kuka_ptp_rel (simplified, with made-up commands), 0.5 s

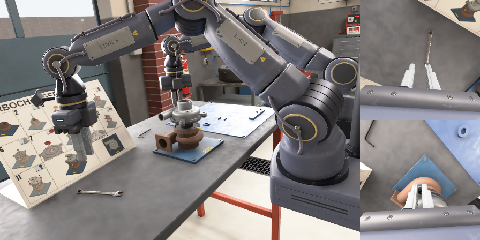R joints -18 60 30 59 138 -82 90, 543 62 136, 0 1 -100, -65 -76 -1, 9. L joints -5 45 -63 66 26 75 -21, 509 480 138, 0 -1 -100, 43 -90 1, 22. Torso joints 517. Base. Camera -55 775 394, 61 -73 -32, -78 -61 -10

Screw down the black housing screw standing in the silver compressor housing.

R: PTP_REL {A1 0.42, A2 0.47, A3 1.17, A4 -0.56, A5 -0.84, A6 -0.61, A7 -12.43}
R: GRIP(13.6)
L: PTP_REL {A1 -0.02, A2 -0.02, A3 -0.02, A4 -0.08, A5 -0.03, A6 0.10, A7 0.04}
